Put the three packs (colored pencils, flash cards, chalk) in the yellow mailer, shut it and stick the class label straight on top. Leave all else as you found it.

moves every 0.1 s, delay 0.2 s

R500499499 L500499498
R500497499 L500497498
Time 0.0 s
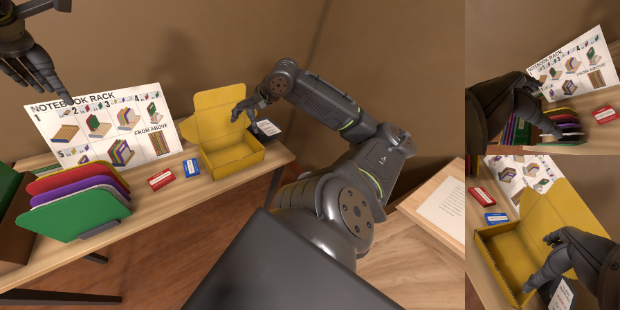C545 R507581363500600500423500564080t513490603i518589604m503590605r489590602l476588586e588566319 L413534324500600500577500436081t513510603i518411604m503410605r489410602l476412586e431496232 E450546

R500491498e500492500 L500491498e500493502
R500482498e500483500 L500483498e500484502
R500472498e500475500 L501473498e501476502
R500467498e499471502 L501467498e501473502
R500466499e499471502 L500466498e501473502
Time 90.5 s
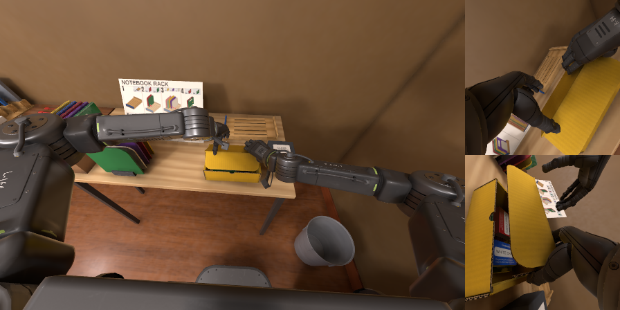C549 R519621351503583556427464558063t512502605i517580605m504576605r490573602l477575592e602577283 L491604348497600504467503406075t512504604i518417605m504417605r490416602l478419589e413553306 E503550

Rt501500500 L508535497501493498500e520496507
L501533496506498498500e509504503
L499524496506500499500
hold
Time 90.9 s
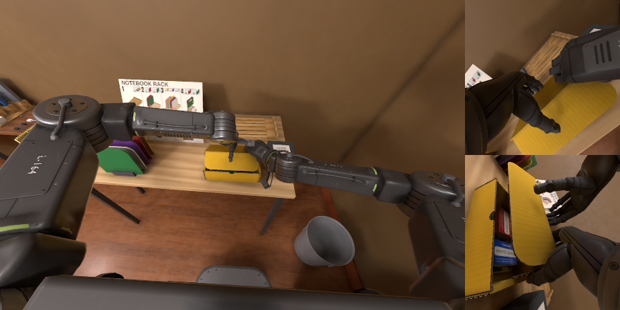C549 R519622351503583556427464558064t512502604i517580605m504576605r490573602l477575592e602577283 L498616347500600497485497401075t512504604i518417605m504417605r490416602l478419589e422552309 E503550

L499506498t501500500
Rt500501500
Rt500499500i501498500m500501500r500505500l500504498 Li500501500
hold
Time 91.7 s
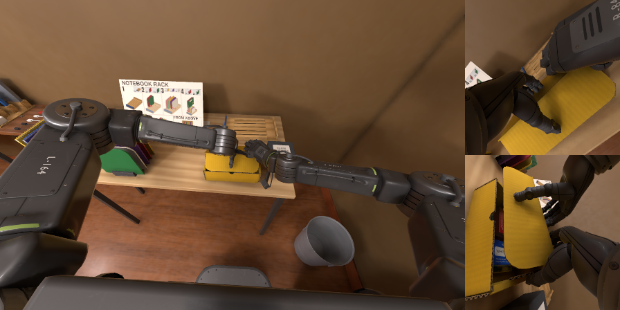C549 R519621350503583556427464558064t513500604i518578605m504577605r490578602l477579590e602577283 L497619346500600501485501401072t513502605i518417605m504418605r490419602l477421590e422553309 E503550

R526458487489501502500e525458488 L499507498512500498500t500494501i500507501m500505501r500503500l500501501
R537457482486508509500e531460476 L499507499514500498500m500504500r500502500
R546466477486515518500e535472460 L499507499515500497500
R552482473489522524500 L499506500514500497500t500495500l500501500
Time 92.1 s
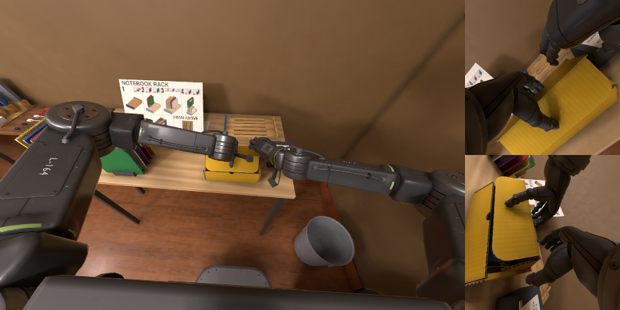C549 R525612347503587550428467561063t513501604i518577605m504577605r490578602l477579590e609567279 L497620347502599511485511402066t512499605i518420606m504421606r490424602l477423591e421556309 E503550

R552494473492524526500 L500506501514500498500r500501500
R543502477495522522500 L499506502513500498500t501495500e503510500
R531504483497516516500 L499506502512500498500i500503500m500501500r500502500l500501501e503510500
R517503491498510509500 L498507500511500498500t501495500
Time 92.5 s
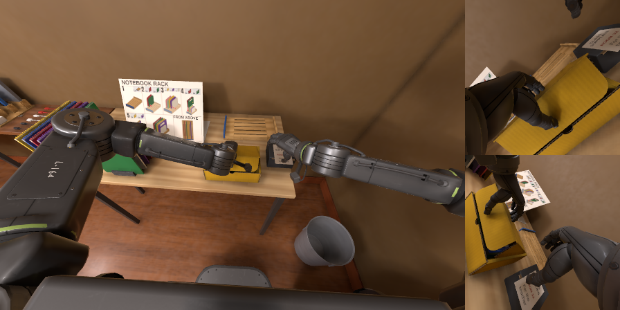C549 R541606339490591540453460579063t513501604i518577605m504577605r490578602l477579590e620564262 L498622348504597526485526405061t512496605i518424606m504423605r490425602l477424591e421559309 E503550

L498509498510500498500m500502500r500502500l500502501
L498510497510500499500t500495500i500502500r500502500l500502500
R500500499 L499510497510500499500t500495500i499503500m500502500r500502500l500502500
R500499499500500500500 L499510496509500499500m500502500r500502500l500502500
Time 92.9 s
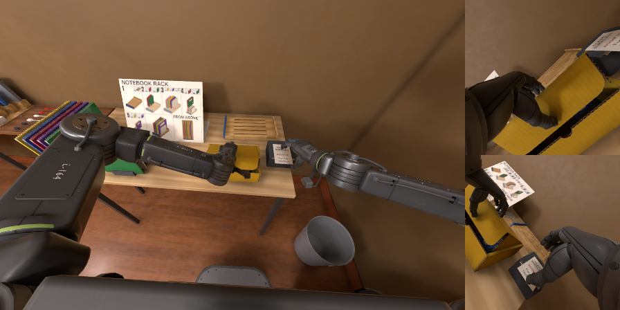C549 R547607336485591539467458584063t513501604i518577605m504577605r490578602l477579590e622564257 L497624348506593537486538408057t513494605i518425606m504424605r490427602l477425592e421563309 E503550

L499509496508500499500t500495500i500504500
R499499499 L498507497t501495500m500502500r500502500
L498504498503500499500t501495500i500504500l500501500
L499502499t501494500i500505500m500502500r500502500
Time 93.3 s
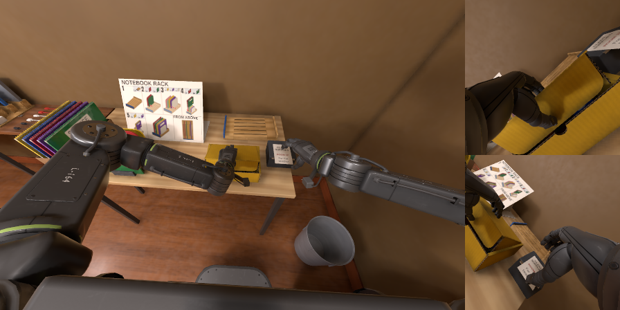C549 R547607336485591539467458584063t513501604i518577605m504577605r490578602l477579590e622564256 L497627347507588546486547413055t512493605i517426606m504426605r490429602l477428592e422567309 E503550

Lr500501500l500501500
Lm500503500
hold
Rt500506500i500493500m500494500r500495500l500490502 L499499499496499501500t500497500i500502500m500501500
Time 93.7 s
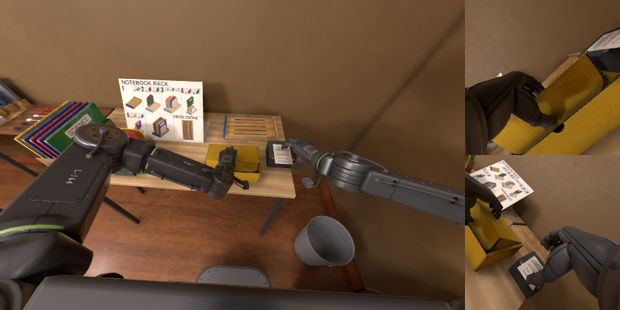C549 R547607336485591539467458584063t513501604i518577605m504577605r490578602l477579590e622564256 L498627347508588548486548413054t512493605i518426606m504426605r490429602l477429592e422568308 E503550

Rt500512500i500487500m500489500r500489500l500484502 L499497497490499502500t500499500i500499500m500499500r500501500
Rt500512500i500487500m500488500r500488500l500485501 L499495495485500503500t500501500r500499500l500499500e498484502
Rt500511500i500488500m500488500r500488500l500495500 L499495495483500503500t500501500i500499500m500498500r500498500e498483502
R500501498502502501500t500509500i500495500m500495500r500495500l500496500 L499497495485500502500t500501500i500499500m500498500r500498500e499484502
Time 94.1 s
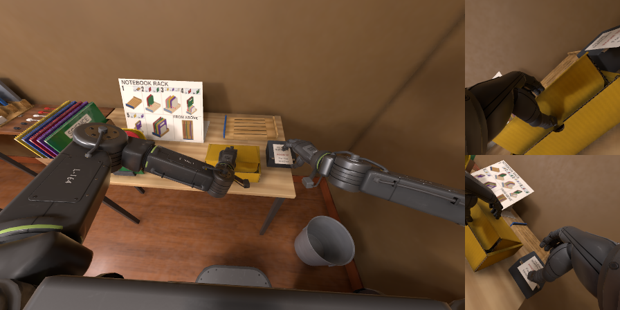C549 R547607336485591539467458584043t513511605i518566605m504567605r490568602l477564592e622564256 L497627346506591540486541410059t512495605i518424606m504424605r490428602l477429592e422566309 E503550

R501504497506505502500t500503500i500496500m500495500r500495500 L498499494489500501500t500502500i500499500m500498500r500497500l500497500e500490501
R502510495513510503500t500503500r500496500 L498501494492500501500t500509500i500496501m500493500r500491499l500489497e498496500
R503516494520516504500t500503500i500498500 L498503493494500501500t500513499i500491499m500489500r500483499l500488495e500499500
R503522493527521505500t501512498i499494499m500496499 L498505494i500490498m500489500r500485499l499490495
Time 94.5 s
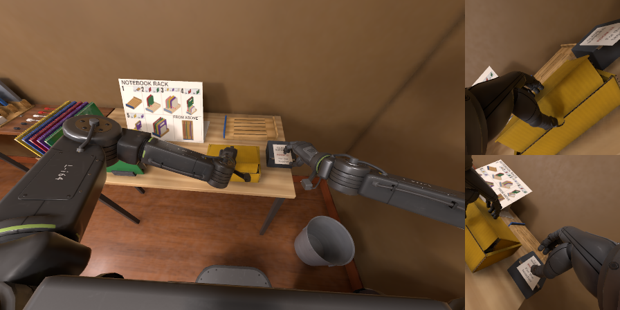C549 R548609336486587547473451583028t513519605i518559605m504559605r490560602l477561592e622566255 L497627344504596527486527405072t512501605i518416606m504417605r490420602l477421590e421562309 E503550

R503528492533523505500t500502500i500499500m500499500 L499507494i500492497r500494500l499494497
R503534493535523505500t500498500i500501500 L499508495i500495498m500497500r500501500
R502539496534520504500 L499509494501500500500l499497498
R501540502528516502500m500501500e467561501 L498511494502500500500i500499500m500503501
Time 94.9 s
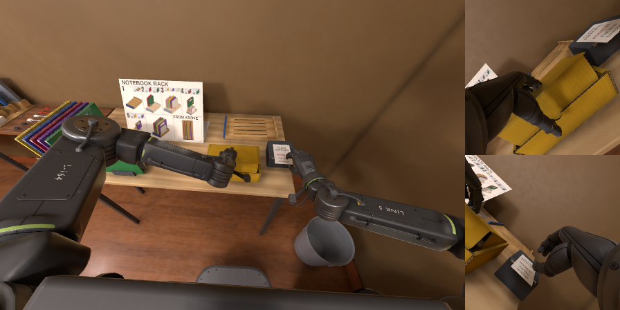C549 R550616335495569572493428569022t513523604i518557605m504558605r490559602l477560592e618580255 L497628342504597525486525404081t512509604i518407603m504406605r490410602l477415588e421562309 E503550

R500539510520511501500e468553497 L498513493504500499500i500501500m500504500r500502501
R501535515e472542494 L498514494505500499500i500503502m500506501
R501529517505503500500e478531494 L499515495505500499500i500504502m499507501r500502501
R501520514e485520496 L499514496505500499500m499508501r500503501
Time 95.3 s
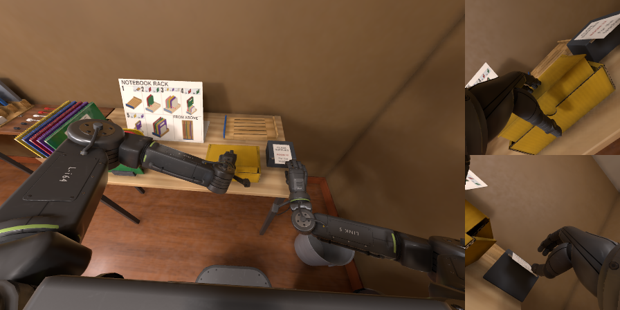C549 R551628338505548588503412548025t513520604i518558605m504559605r490559602l477560592e608598255 L497632341504596528486528405081t512509604i518407602m504406604r490410602l477416588e422566308 E503550

R500511508e491512498 L500513497504500499500i500503501m500508501
R500505503 L499510497503500499500i500503501m500507501r500501500
Lm500507502r500499500
L499499499501502500500
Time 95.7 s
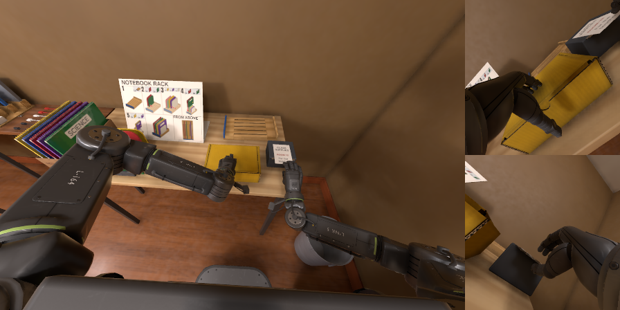C549 R551633342506547588504412547025t513520604i518558605m504559605r490559602l477560592e605603254 L497636340505594533486534407081t512509604i518411604m503410604r490413603l477416588e423569308 E503550

L498490500500504500500m501507502
L496477500500508500500i500499500m501507501
L494464501500511500500i501500500m501503500e478471497
L494458501500512500500i500501500m500497499e476466496
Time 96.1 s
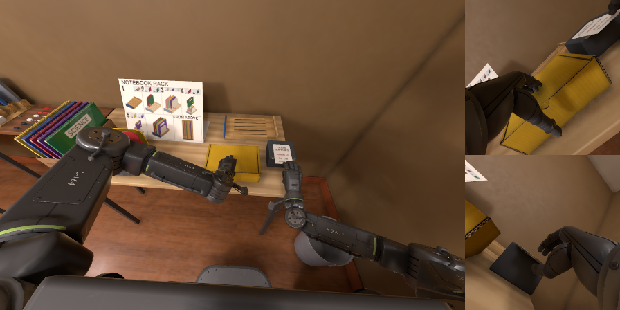C549 R551633342506547588504412547025t513520604i518558605m504559605r490559602l477560592e605603253 L496632340507594533481534408081t512509604i518411604m504416606r490411603l477415588e421568308 E503550

L494463500500511500500m500496499e481467496
L496473500500508500500m500496499e484476496
hold
hold
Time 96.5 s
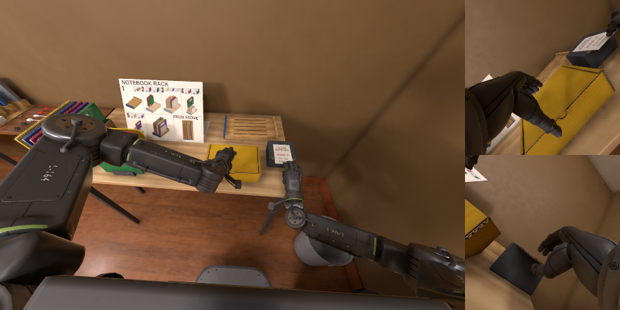C549 R551633342506547588504412547025t513520604i518558605m504559605r490559602l477560592e605603254 L495621341511594532471534411081t512509604i518412604m504412605r490411603l477415587e414558307 E503550

hold
hold
R500499502 L494498505500505500500t500495501i500506501m500504501r500502500l500503502
R500499505 L486497513499512501500t500490501i500512501m500509501r500507500l500508504
R501499509 L474495526497522503500t500487500i500514500m500512500r500511500l500510504
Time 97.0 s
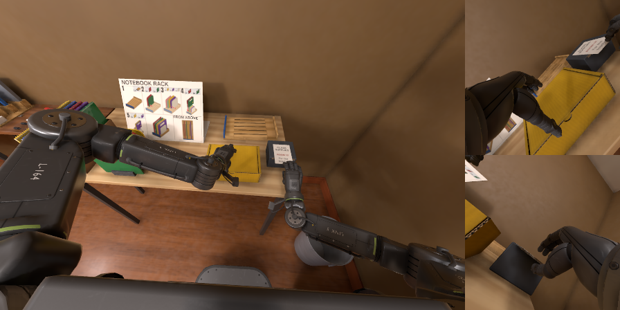C549 R551633342506547588504412547025t513520604i518558605m504559605r490559602l477560592e605603254 L495620341511594532470534411081t512509604i518413604m504412605r490411603l477415587e412556306 E503550

R501499511 L464494536495530505500t500490500i500512500m500511500r500511500l500510503e469465481
R501499512 L456492543494537506500t500490500i500512500m500511500r500511500l500511501e480451484
R501499513 L453490548494541505500t500488500i500513500m500512500r500511500l500512500
R501499512500499500500 L453486550495541504500t500488500i500505500m500512500r500511500e522444502
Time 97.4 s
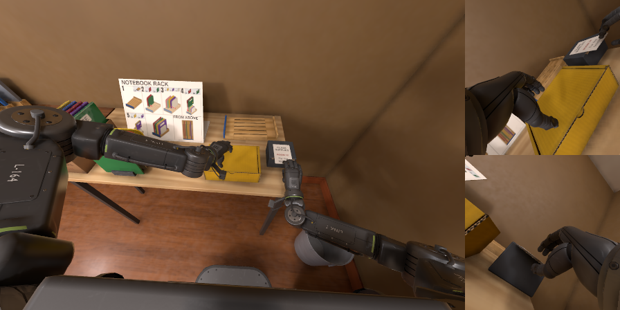C549 R552633345506547588504412547025t513520604i518558605m504559605r490559602l477560592e604603255 L485620351514596524443527423052t512493605i518431605m504427606r490425603l477430592e404547301 E503550

R501500511 L455485548495539504500i500505500m500505500r500511500e530466510
R502500509 L462487538495532504500t500497500m500505500r500505500e526488511
R501499507 L471493525495523505500t500498499m500502499r500504499l500501500e517505510
R500499504 L482497513497513504500t501489498i500506499m500505499
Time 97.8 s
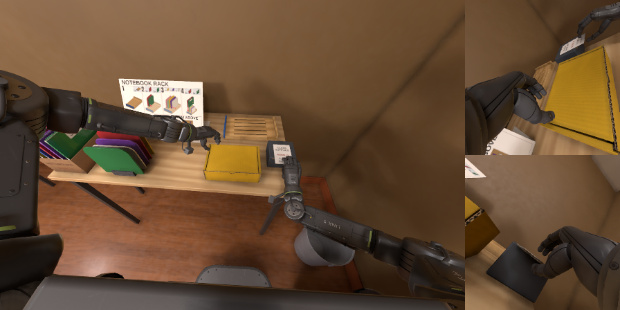C549 R552634349506547588503412547025t513520604i518558605m504559605r490559602l477560592e603603257 L473616364519597513416523450032t512482605i518439605m504437606r490438603l477438592e410534302 E503550

L491498505499506502500t500497500i500501500m500501500
R500499500 Lt500502500i500499500
Lt500505501
hold
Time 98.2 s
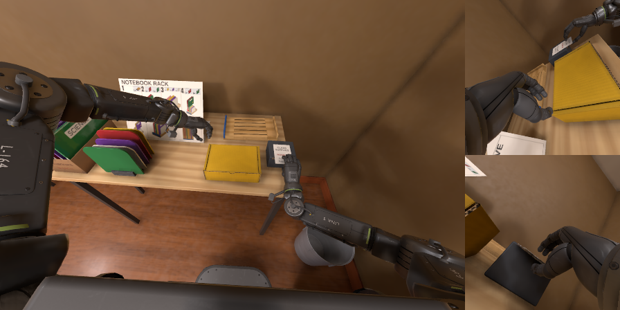C549 R552633351506547588503412547025t513520604i518558605m504559605r490559602l477560592e603603257 L467615369516598507409518463024t513478604i518442605m504441605r490440602l477438592e412536303 E503550

hold
Rt501511500i501494500m499494501
Rt501512500
Rt501512500i500494500m500493500
Ri499494500m501491498
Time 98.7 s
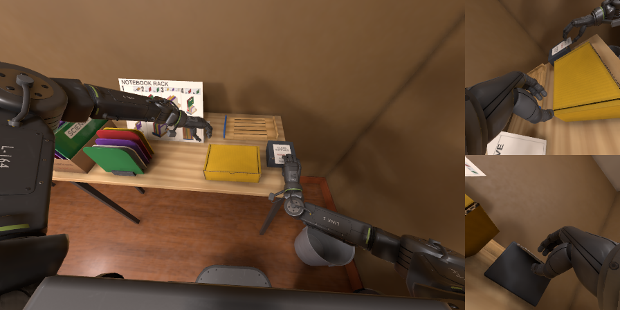C549 R552633351506547588503412547017t513526605i518555605m503556606r490559602l477560592e603603257 L467615369516598507409518463028t513481605i518441605m504440605r490440602l477438592e412536303 E503550

Ri499494500m501491498
Ri500494499
Ri500495499m500496498
Rt500502499m500495497
